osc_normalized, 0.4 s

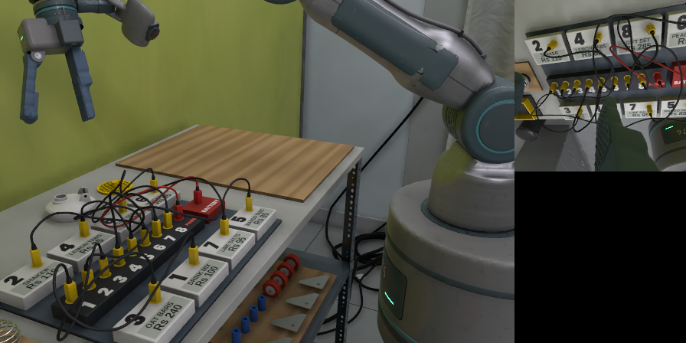R 688 20 1097, -25 29 -92, -75 -66 0, 70. Base. Camera 395 750 1283, 2 -93 -36, -100 -2 0

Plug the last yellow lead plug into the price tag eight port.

[-0.011, 0.048, 0.010, 0.023, 0.013, -0.052, -0.56, 0.000, 0.000, 0.000]
